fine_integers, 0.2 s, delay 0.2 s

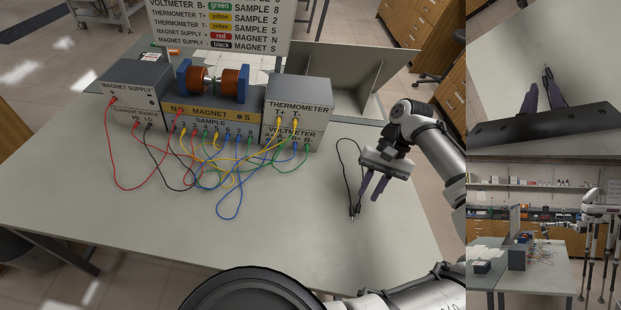R 646 -274 62, -49 14 -86, 30 96 -1, 22. Base. Head 12 49. Camera 247 16 598, 65 14 -75, 21 -98 0
64627,-27389,6200,-3944,-25837,-920,2173,0,0,0,2093,8494

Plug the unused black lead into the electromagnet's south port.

64058,-27092,2754,-4081,-25901,-874,1673,3,-1,0,2113,8467
